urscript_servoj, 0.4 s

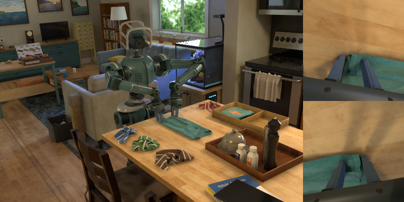R joints 98 30 -115 117 79 -62 0, 386 -69 16, 12 10 -99, -99 0 -12, 35. L joints 97 30 -115 118 79 -62 0, 381 67 16, 11 -12 -99, 99 1 11, 36. Torso joints 460. Base. Camera 1938 -1211 843, -77 54 -33, 58 81 -5
servoj([1.7062, 0.5163, -2.0061, 2.0455, 1.3815, -1.0876, -0.0074]) # right
rq_move(173) # right
servoj([1.6985, 0.5275, -1.9998, 2.0603, 1.3780, -1.0774, 0.0030]) # left
rq_move(172) # left
set_torso([0.460])
set_base([0.000, 0.000, 0.0000])

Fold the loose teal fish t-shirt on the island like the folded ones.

servoj([1.7011, 0.5160, -2.0059, 2.0311, 1.3901, -1.0827, -0.0243]) # right
rq_move(189) # right
servoj([1.6905, 0.5280, -2.0013, 2.0457, 1.3800, -1.0686, -0.0130]) # left
rq_move(197) # left
set_base([0.000, 0.000, -0.0001])
